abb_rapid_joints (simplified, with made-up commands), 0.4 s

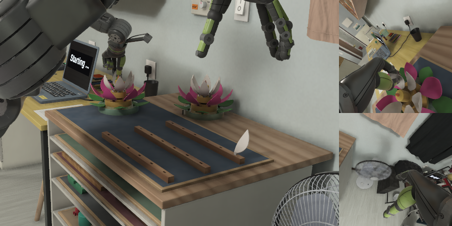R joints 79 79 -42 114 -98 93 -149, 421 -380 386, 0 -1 -100, 100 0 0, 96, tips 15 -12 123, 21 106 124, 4 106 125, -13 107 122, -28 104 102. L joints 37 97 -63 109 48 -83 122, 295 611 118, -2 8 -100, 11 -99 -8, 0, tips 15 -43 123, 24 -51 126, 6 -53 125, -10 -43 56, -22 -42 51. Torso joints 455. Base. Camera 199 -1031 493, 17 94 -29, 99 -17 4
T_ROB_R: MoveAbsJ [79.0,78.7,-42.4,113.9,-98.0,93.5,-149.0], v10, fine, tool0;
T_ROB_R: g_MoveTo 96.0;
T_ROB_R: Set_thumb [15.0,-12.0,123.1];
T_ROB_R: Set_index [21.1,105.7,124.2];
T_ROB_R: Set_middle [4.0,106.3,125.3];
T_ROB_R: Set_ring [-12.5,106.7,121.6];
T_ROB_R: Set_little [-28.2,104.4,102.2];
T_ROB_L: MoveAbsJ [37.0,96.7,-63.1,108.8,48.1,-83.5,121.8], v10, fine, tool0;
T_ROB_L: g_MoveTo 0.0;
T_ROB_L: Set_thumb [14.5,-42.5,123.4];
T_ROB_L: Set_index [24.4,-51.1,125.6];
T_ROB_L: Set_middle [6.4,-53.2,124.7];
T_ROB_L: Set_ring [-10.1,-43.1,55.9];
T_ROB_L: Set_little [-22.0,-42.2,50.9];
Set_torso [454.7];
Set_base [0.0,0.0,0.0];

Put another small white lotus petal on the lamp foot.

T_ROB_R: MoveAbsJ [79.1,78.5,-42.4,113.8,-98.1,93.7,-148.9], v10, fine, tool0;
T_ROB_L: MoveAbsJ [36.3,95.3,-63.7,107.4,47.1,-83.0,123.0], v20, fine, tool0;
T_ROB_L: Set_thumb [21.0,-77.1,103.0];
T_ROB_L: Set_index [17.7,-30.6,114.9];
T_ROB_L: Set_middle [3.9,-32.9,111.6];
T_ROB_L: Set_ring [-10.2,-43.4,55.6];
T_ROB_L: Set_little [-21.6,-42.2,50.7];
Set_base [0.1,-0.1,0.0];
